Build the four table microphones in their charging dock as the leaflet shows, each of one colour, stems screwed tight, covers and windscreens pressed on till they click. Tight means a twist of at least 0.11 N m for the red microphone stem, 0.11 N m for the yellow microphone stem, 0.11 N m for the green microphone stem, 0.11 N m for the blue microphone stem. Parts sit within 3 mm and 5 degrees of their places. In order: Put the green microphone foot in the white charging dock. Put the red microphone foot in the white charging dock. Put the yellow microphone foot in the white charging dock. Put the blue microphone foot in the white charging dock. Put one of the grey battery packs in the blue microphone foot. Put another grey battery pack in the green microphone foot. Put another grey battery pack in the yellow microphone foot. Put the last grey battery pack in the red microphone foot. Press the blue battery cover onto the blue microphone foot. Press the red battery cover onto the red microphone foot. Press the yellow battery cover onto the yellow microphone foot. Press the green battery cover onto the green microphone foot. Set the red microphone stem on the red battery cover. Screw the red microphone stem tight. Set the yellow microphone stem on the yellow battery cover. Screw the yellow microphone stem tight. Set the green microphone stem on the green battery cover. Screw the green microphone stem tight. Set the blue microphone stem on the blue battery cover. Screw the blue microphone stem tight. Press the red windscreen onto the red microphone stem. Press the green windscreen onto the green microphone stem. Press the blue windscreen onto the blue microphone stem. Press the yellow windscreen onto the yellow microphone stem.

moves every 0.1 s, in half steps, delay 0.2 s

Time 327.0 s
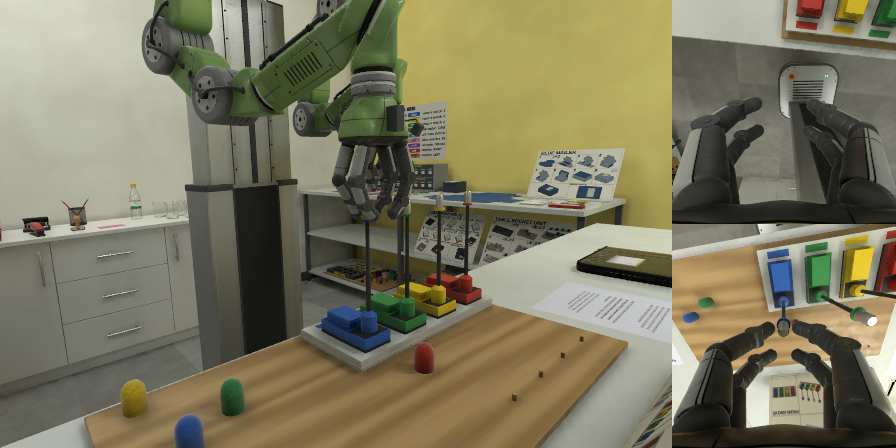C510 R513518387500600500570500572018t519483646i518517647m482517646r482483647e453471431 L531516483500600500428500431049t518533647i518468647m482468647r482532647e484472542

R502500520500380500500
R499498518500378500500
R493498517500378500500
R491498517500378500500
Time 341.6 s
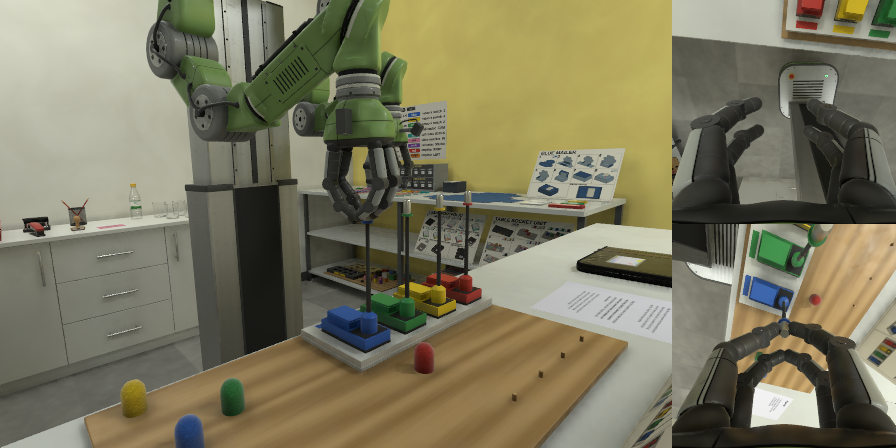C510 R507519387500600500575500434005t518490646i518512646m482505645r482495645e449479433 L531516483500600500428500431049t518533647i518468647m482468647r482532647e484472542

R493500517500618500500i501470483
R497500518500612500500i501470483
R499500512500574500500i501470483
Ri501470483
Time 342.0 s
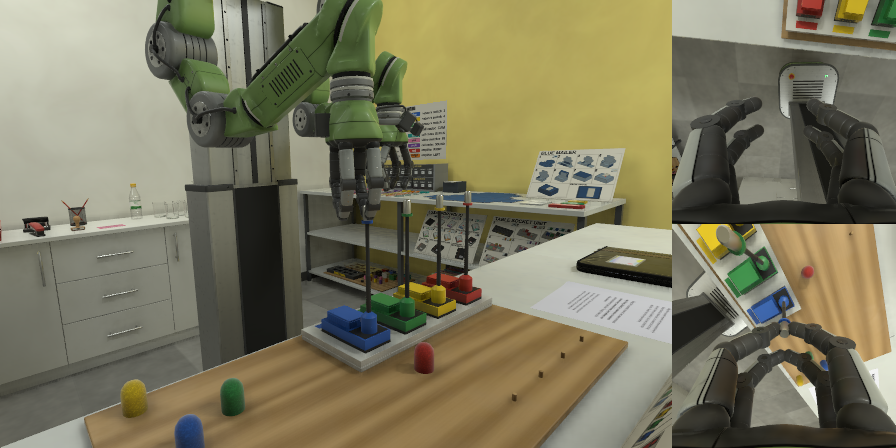C510 R506519391500600499493499400005t518490646i518512646m482505645r482495645e448483434 L531516483500600500428500431049t518533647i518468647m482468647r482532647e484472542

Ri501470483
Ri501470483
Rt500515492i501477488m500478487r500522487
Rt500505498i500492497m500492497r500508497
R498498500500494500500t500499500i500501500m500501500r500499500
R498498498500480500500t500499500i500501500m500501500r500499500
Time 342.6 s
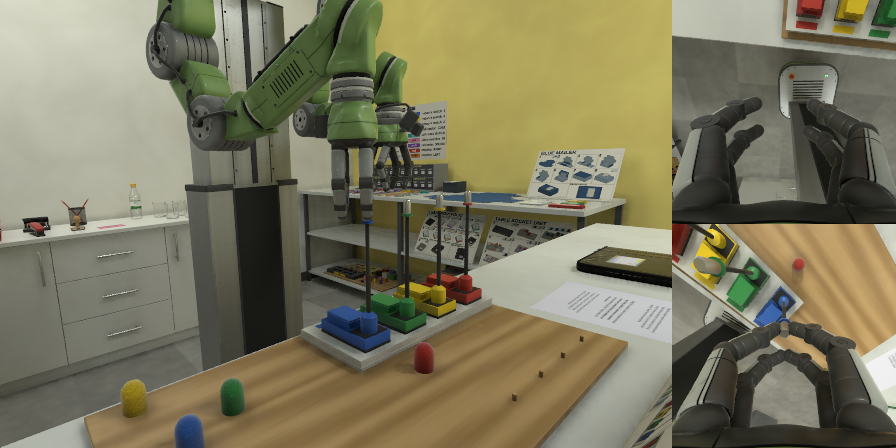C510 R506519391500600499489499401006t518490646i518512646m482505646r482495645e448483434 L531516483500600500428500431049t518533647i518468647m482468647r482532647e484472542

R500500494500462500500t500498500i500501500m500501500r500499500
R503500492500438500500t500498500i500501500m500502500r500498500
R507500490500416500500t500494500i500505500m500507500r500493500
R509500491500396500500t500488500i500512500m500515500r500485500
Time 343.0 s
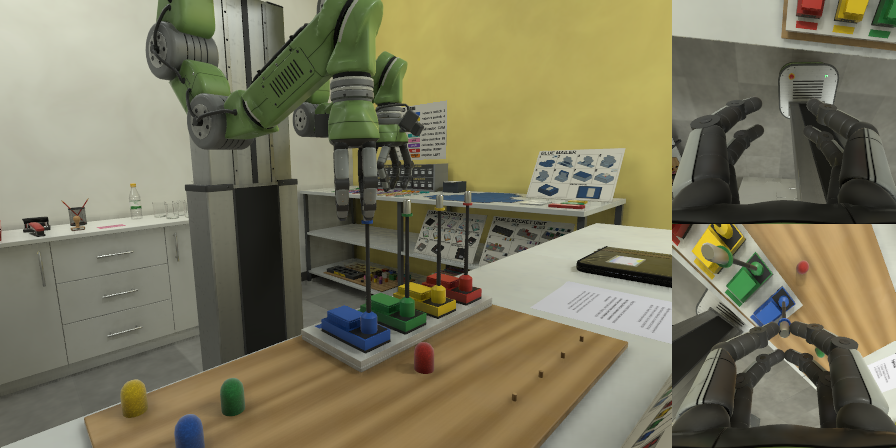C510 R506519390500600500515500401011t518487646i518514646m482508646r482493646e448482434 L531516483500600500428500431049t518533647i518468647m482468647r482532647e484472542

R511500493500386500500t500488500i500512500m500516500r500483500
R512498495500382500500i500508500
R512498499500380500500m500507500
R510498503500380500500e500476500
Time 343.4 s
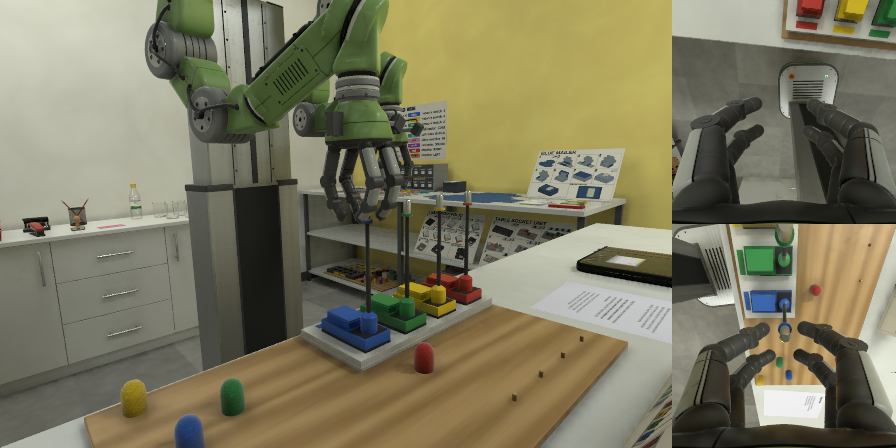C510 R508519388500600500580500440035t518475646i518525646m482523646r482477646e450479433 L531516483500600500428500431049t518533647i518468647m482468647r482532647e484472542

R508500507500380500500
R506498506500380500500
R501500508500380500500
R500498506500380498500
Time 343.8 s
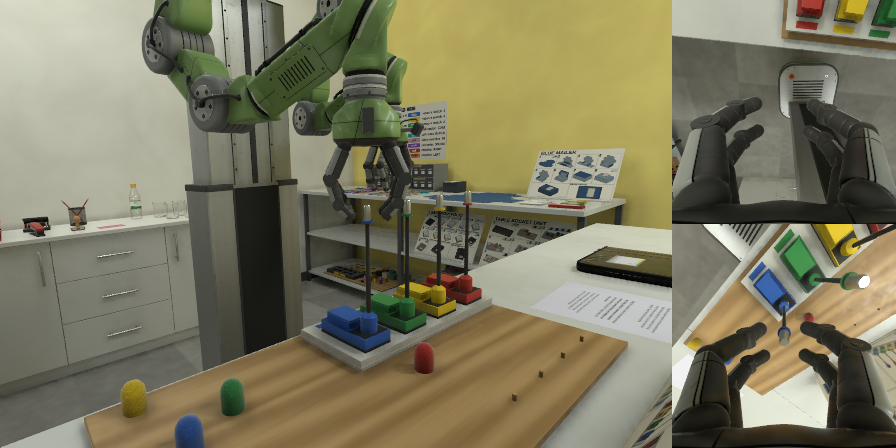C510 R510519389500600500598500521036t518474646i518526646m482526646r482475646e450475433 L531516484500600500428500431049t518533647i518468647m482468647r482532647e484472542

R498500506500380498500
R494500504500382500500
R494500504498382500500
R492500499498380500500
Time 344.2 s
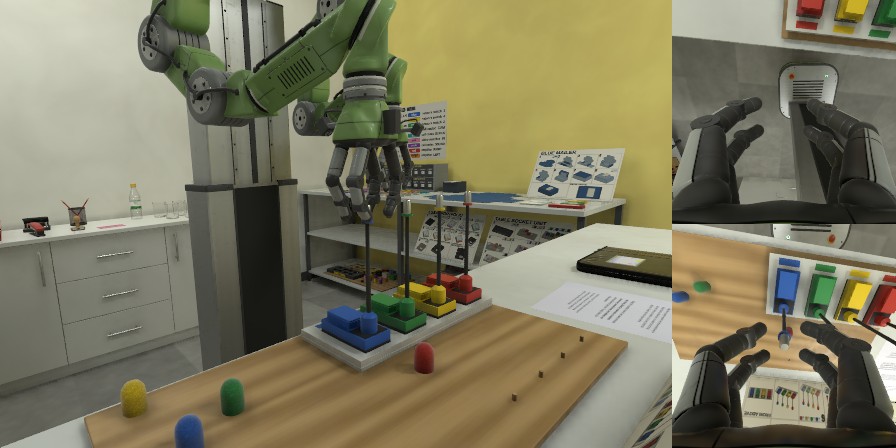C510 R510519390500600501548499588036t518474646i518526646m482526646r482474646e449471434 L531516483500600500428500431049t518533647i518468647m482468647r482532647e484472542

R494498496500380500500
R494498494500380500500
R497500492500380500500
R499500490498380500500
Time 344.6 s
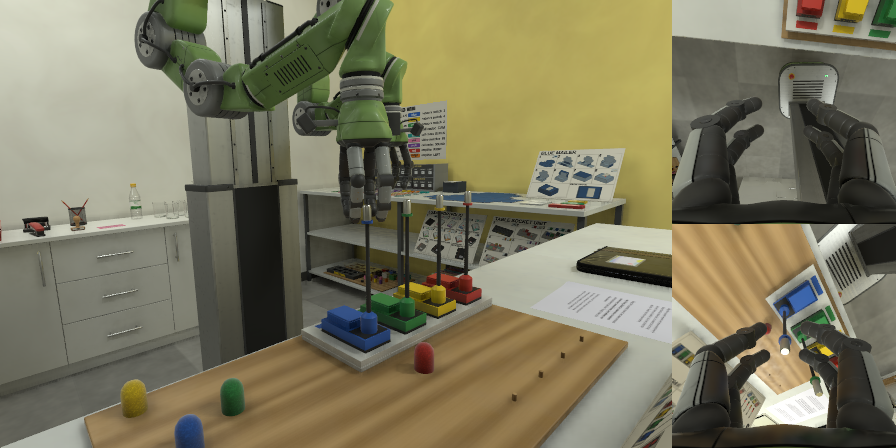C510 R509519389500600500456500590036t518474646i518526646m482526646r482474646e448468434 L531516484500600500428500431049t518533647i518468647m482468647r482532647e484472542

R503498490500380500500e506494494
R507498490500380500500
R511498491500380500500e511498493
R513500493498380500500e511498493
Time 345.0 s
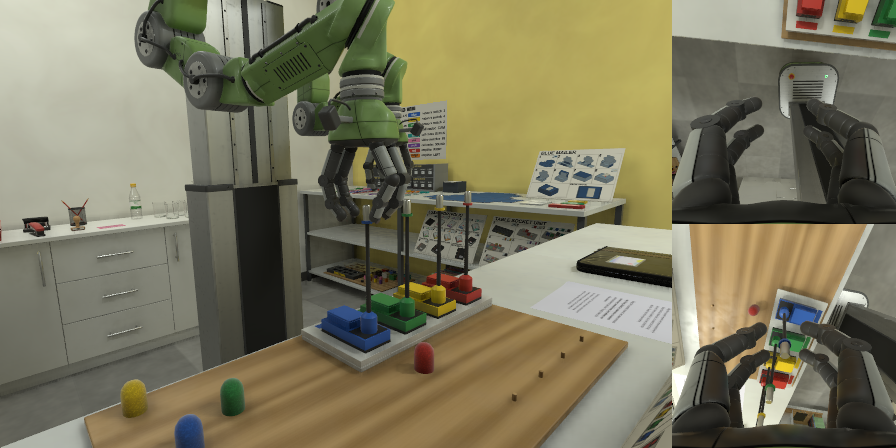C510 R509519387500600500407499536036t518474646i518526646m482526646r482474646e449465433 L531516484500600500428500431049t518533647i518468647m482468647r482532647e484472542

R514500495500380500500e513500491
R518500499508380505500e527490482
R522502504515384509500e542486471
R521504508519394515500
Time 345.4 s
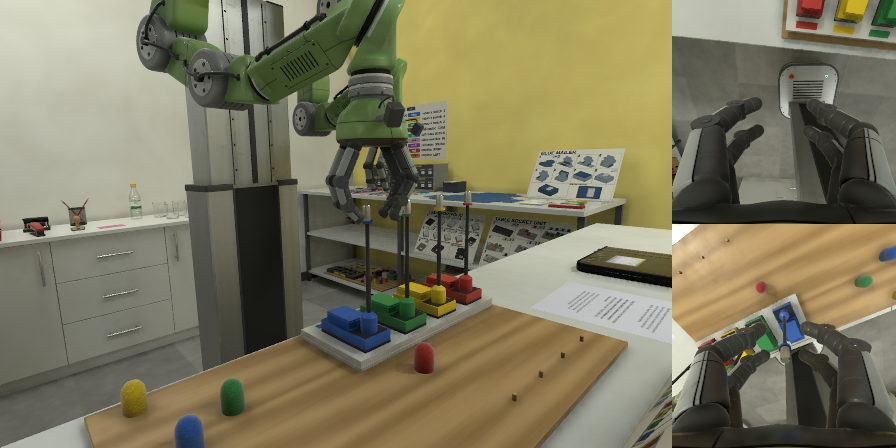C510 R512519386498600502412499453036t518474646i518526646m482526646r482474646e453464431 L531516484500600500428500431049t518533647i518468647m482468647r482532647e484472542

R517506509517410519500
R511504509512432521500
R507506509511454519500
R502520506505476512500
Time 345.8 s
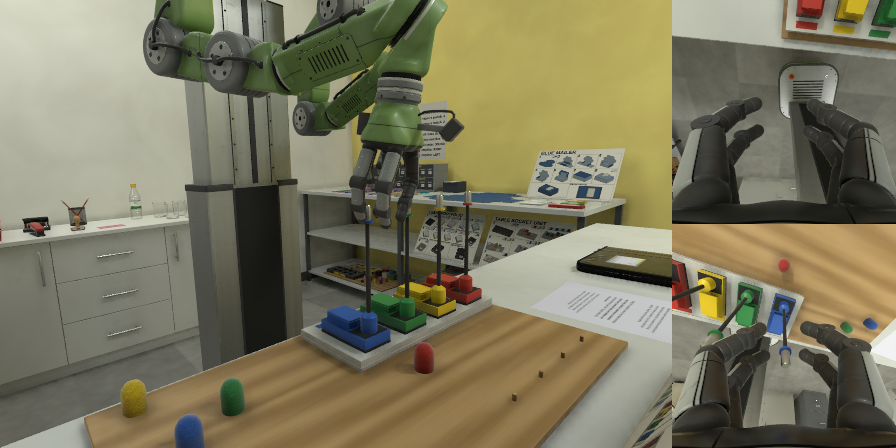C510 R516520388481598508459499409036t518474646i518526646m482526646r482474646e463458425 L531516483500600500428500431049t518533647i518468647m482468647r482532647e484472542

R500540502502492504500
R498564500
R498582500
R498594500
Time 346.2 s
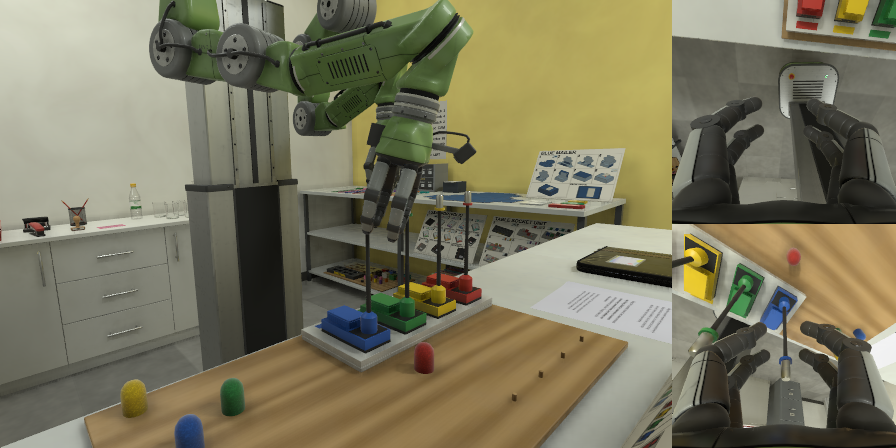C510 R516530388475596508469500405036t518474646i518526646m482526646r482474646e467460423 L531516484500600500428500431049t518533647i518468647m482468647r482532647e484472542

R498598502
R498594502
R496586502
R494568502
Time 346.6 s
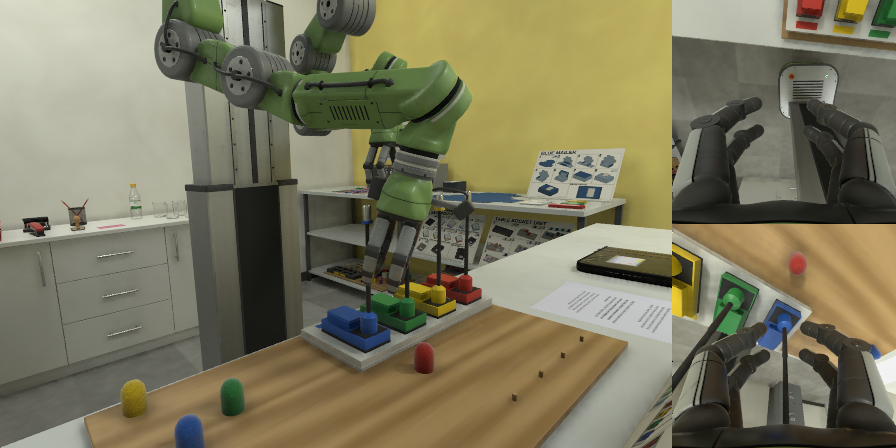C510 R516550388474596508469500405036t518474646i518526646m482526646r482474646e468469422 L531516483500600500428500431049t518533647i518468647m482468647r482532647e484472542

R492550503
R492530503
R496518502
R496510502
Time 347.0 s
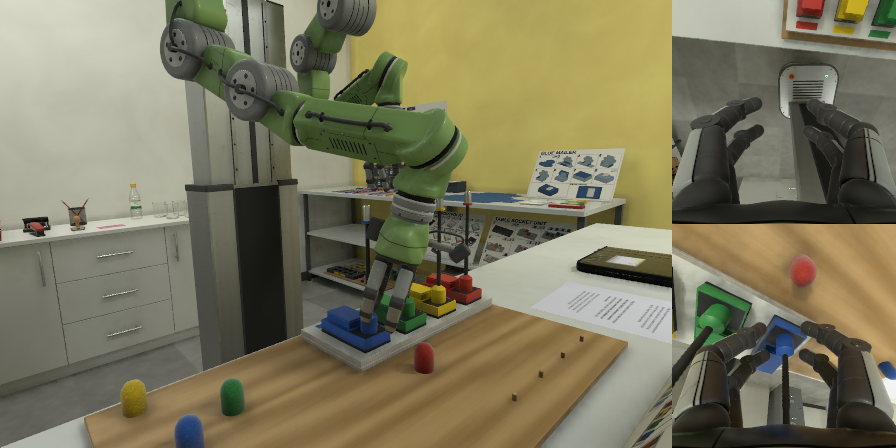C510 R515559389475596508468500405036t518474646i518526646m482526646r482474646e469473422 L531516483500600500428500431049t518533647i518468647m482468647r482532647e484472542

hold
R498500502
R500498500
Rt500501500i500498500m500498500r500502500
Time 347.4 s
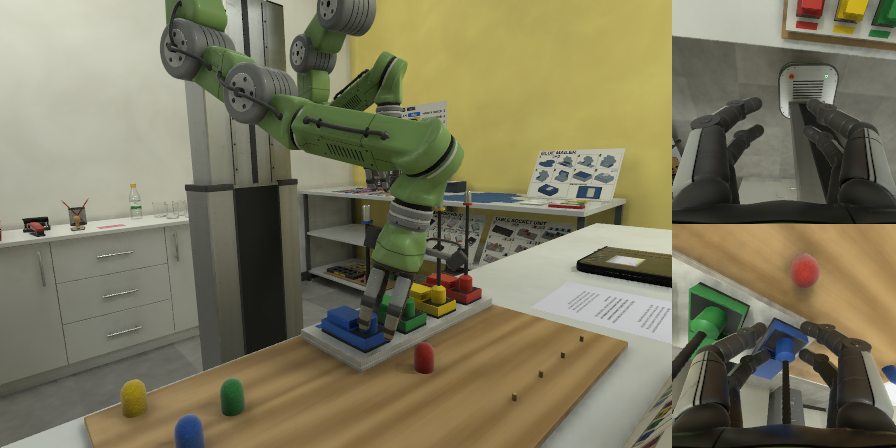C510 R515560389475597508468500405036t518474646i518526646m482526646r482475646e469473422 L531516483500600500428500431049t518533647i518468647m482468647r482532647e484472542

R498498500500502500500t500504500i500496500m500496500r500504500
Ri500496500
Rt500504500i500496500m500496500r500504500
Rt500504500i500496500m500496500r500504500
R498498502i500496500m500496500
Rt500504500i500496500m500496500r500504500
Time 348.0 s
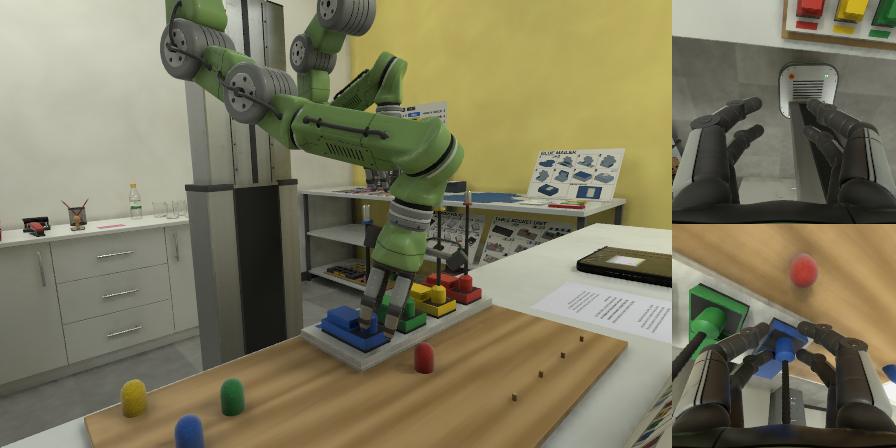C510 R515560389475597508468500405027t518478646i518522646m482522646r482479646e469473422 L531516483500600500428500431049t518533647i518468647m482468647r482532647e484472542

Rt500504500i500496500m500501500
Ri500496500m500501500r500504500
Rt500503500i500496500r500499500
Rt500503501i500496500
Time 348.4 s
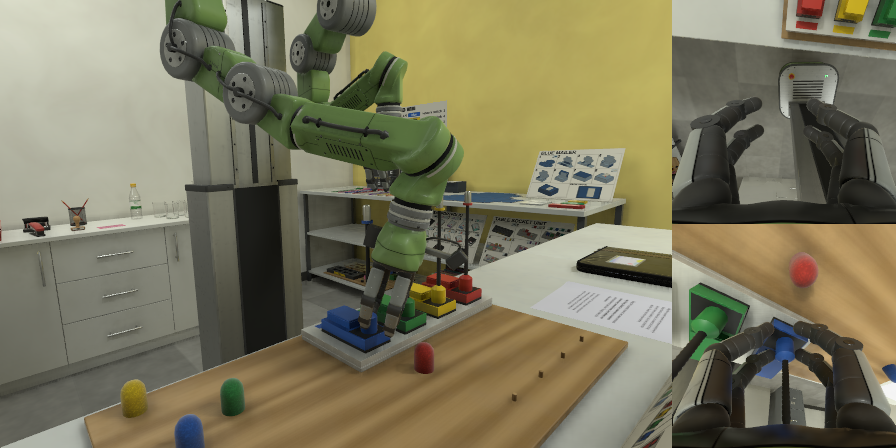C510 R515560389475597508468500405018t518483646i518517646m482521647r482482646e469473422 L531516483500600500428500431049t518533647i518468647m482468647r482532647e484472542

Rt500503501i500496500r500498500
Rt500504500i500496500
Rt500505500i500496500
R500498500t500505500i500495500
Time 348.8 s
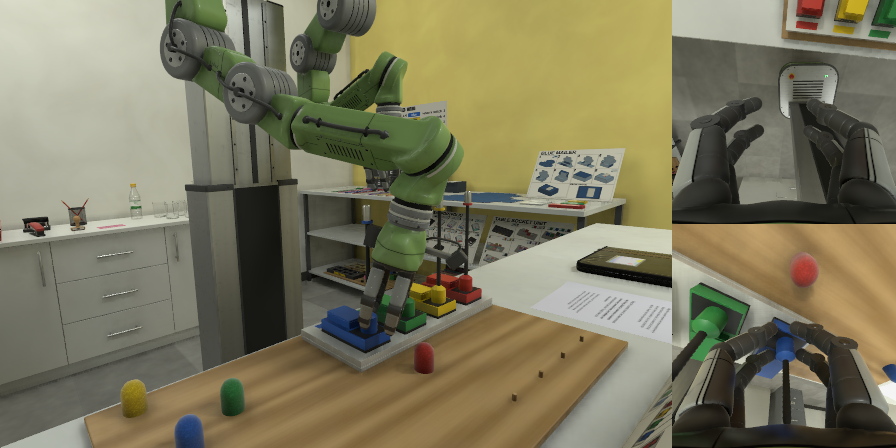C510 R515560389475597508468500405010t518487647i518513646m482522647r482481646e469473422 L531516483500600500428500431049t518533647i518468647m482468647r482532647e484472542

Rt500505500i500495500
Rt500505500i500495500
Rt500501500i500499500m500499500r500501500
R498500500500504500500t500506497i500491496m500489497r500510497
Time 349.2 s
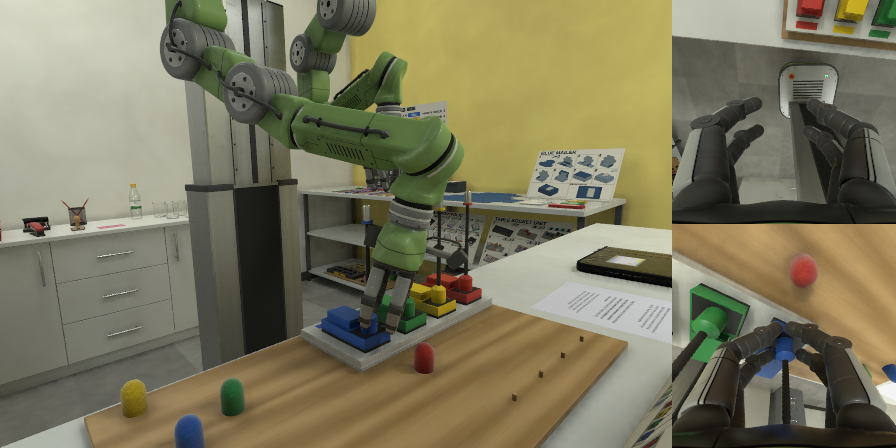C510 R515560389475597508468500405000t518493647i518508647m482521647r482480646e469473422 L531516483500600500428500431049t518533647i518468647m482468647r482532647e484472542

R496500498500522500500t500503500i500497500m500498500r500502500
R494498494500540500500t500502499i500497499m500498499r500501500
R495498492500550500500t500510495i500485493m500485495r500514495
R493500491500552500500t500519489i500472483m500472487r500527487
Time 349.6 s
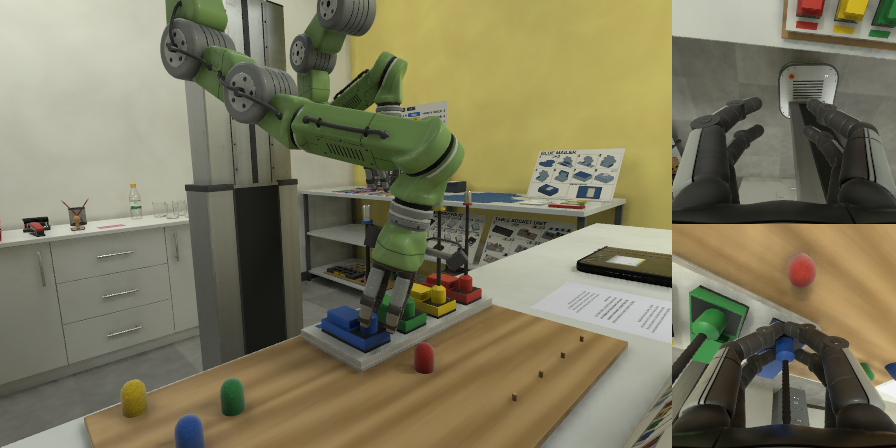C510 R515560388476597511458500409000t518494647i518507647m482520647r482482646e469473421 L531516483500600500428500431049t518533647i518468647m482468647r482532647e484472542

R492500493500552500500t500523485i500467477m500466482r500534482
R492498493500548500500
R494498496500540500500t500522486i500468478m500468483
R494498498500532500500
